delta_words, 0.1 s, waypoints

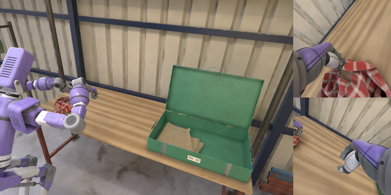R -392 697 1208, -5 99 12, 43 -9 90, 28, tips 15 25 124, 21 69 125, 4 69 125, -13 70 122. L -636 884 1494, 0 100 0, -84 0 -54, 0, tips 14 -57 119, 22 -48 125, 4 -49 125, -13 -47 122. Base. Camera 947, 2 48 87, 100 -4 0

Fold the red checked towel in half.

R down 1t500500500i500500500m500500500r500500500 L left 4 up 33 tipaway 0t507473481i496522488m501512493r500500500 B500500500
